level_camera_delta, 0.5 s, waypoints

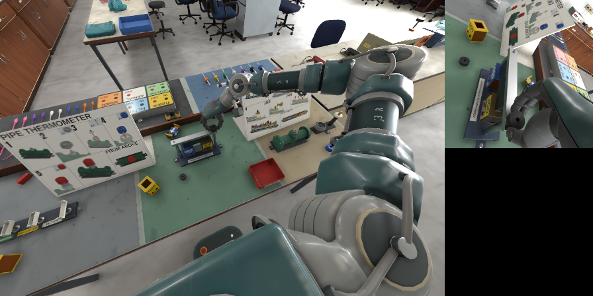R -39 492 420, 0 100 0, -100 0 -1, 22, tips 15 28 125, 24 65 125, 6 66 125, -10 41 64, -22 40 58. Base. Head -24 57. Camera 659, 0 84 54, 100 0 0

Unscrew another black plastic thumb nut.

R500500500500437499484t501518495i499493498m499491497r500500494l500501496 B500500500
